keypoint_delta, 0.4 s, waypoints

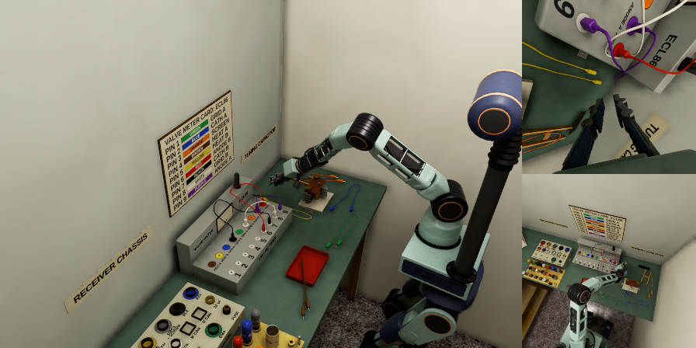R 54 1097 1546, -58 70 41, -81 -45 -37, 23. Base. Camera 1226, 0 56 83, 100 0 0

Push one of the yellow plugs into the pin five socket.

R501543507494488512504511483 B500500500
